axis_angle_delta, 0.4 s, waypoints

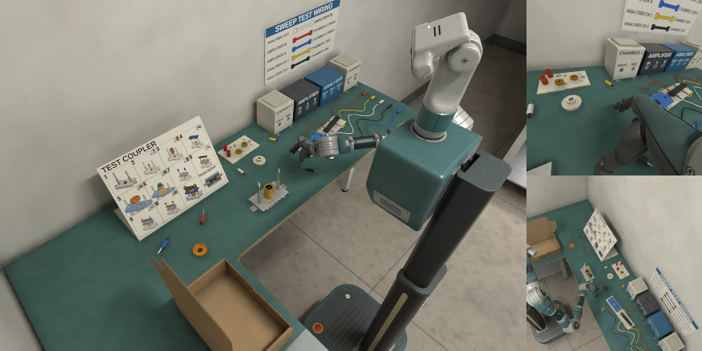R 543 -122 59, 30 35 -89, 76 -65 0, 96, tips 15 -12 123, 24 104 125, 6 106 126, -10 40 66, -22 39 60. Base. Camera -156 728 1113, 50 -48 -72, -69 -72 0

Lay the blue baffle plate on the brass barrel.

position: 1.2 -5.0 -0.1; rotation: -0.40 0.30 0.87 8.8; gripper: 7.4; thumb: 0.0 1.5 0.2; index: 0.0 -1.4 0.1; middle: 0.0 -1.4 0.0; ring: 0.0 0.0 -0.1; little: 0.0 0.0 0.0
base: 0.0 0.0 0.0
